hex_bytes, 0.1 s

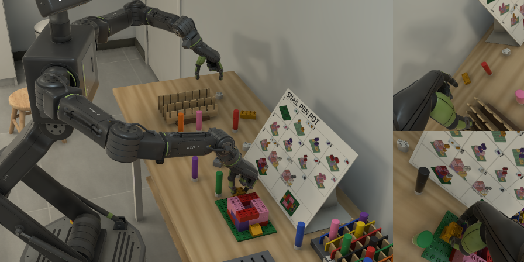R 155 1084 1341, -11 99 -5, 93 12 33, 14, tips 15 27 124, 15 67 125, 7 45 63, -10 43 56, -22 42 51. L 65 960 1882, -1 100 0, -100 -1 5, 50, tips 15 -3 125, 15 -92 125, 7 -44 74, -10 -41 66, -21 -39 60. Base. Camera 1143, 1 54 84, 100 -2 0

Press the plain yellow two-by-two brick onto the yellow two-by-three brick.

7FB7FD81B800800800FED8008008008008008008008008008008008008008008008008008008008008007A5800800800800800800800800800800800800800800800800800800
